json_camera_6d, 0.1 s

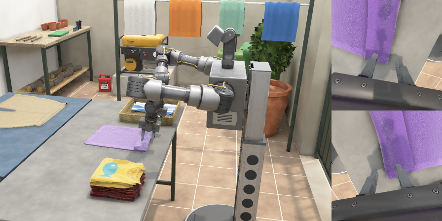R -68 87 2108, -20 92 33, -96 -24 11, 43. L -101 159 1930, -17 87 46, 97 23 -9, 43. Base. Camera 923, 1 -93 -37
{"right": {"position": [-0.068, 0.087, 2.108], "rotation": [-0.176, 0.294, -0.940, -0.965, -0.241, 0.105], "gripper": 0.043}, "left": {"position": [-0.101, 0.159, 1.930], "rotation": [0.180, -0.427, 0.886, 0.969, 0.232, -0.085], "gripper": 0.043}, "base": [0.000, 0.000, 0.000]}

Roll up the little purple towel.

{"right": {"position": [-0.075, 0.094, 2.117], "rotation": [-0.176, 0.302, -0.937, -0.965, -0.241, 0.103], "gripper": 0.043}, "left": {"position": [-0.103, 0.167, 1.937], "rotation": [0.180, -0.419, 0.890, 0.969, 0.233, -0.086], "gripper": 0.043}, "base": [0.000, 0.000, 0.000]}
